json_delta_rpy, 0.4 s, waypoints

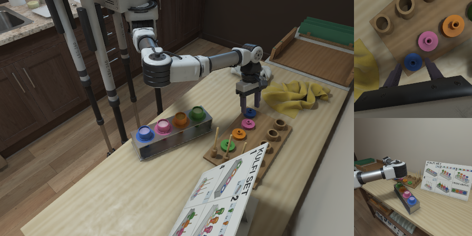R 745 89 909, 27 -10 -96, -35 -94 0, 60. Base. Camera 970 -626 1553, -46 53 -71, 76 65 -2

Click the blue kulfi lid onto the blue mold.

{"arm": {"position": {"x": 4.4, "y": -1.6, "z": -17.9}, "rotation": {"roll": 0.0, "pitch": -0.1, "yaw": 0.0}}, "base": {"forward": -0.1, "left": -0.2, "turn_left": 0.0}}
